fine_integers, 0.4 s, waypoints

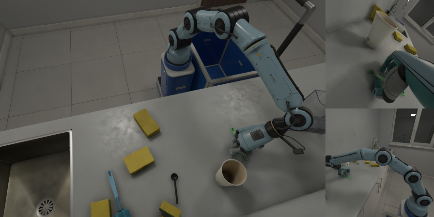R 228 778 -3, 0 1 -100, 100 -6 0, 16, tips 20 32 128, 20 80 130, 8 52 88, -12 48 79, -25 46 71. Camera 628 914 756, -15 -49 -86, -97 26 2
22752,77838,-256,-22793,-21560,-51,1576,2011,3204,12804,2031,7956,12988,762,5165,8835,-1188,4770,7875,-2499,4633,7096

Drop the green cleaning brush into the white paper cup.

22659,77828,-282,-22793,-21558,-44,708,2111,3704,12804,2169,7148,12996,761,5169,8850,-1196,4776,7932,-2456,4635,7106
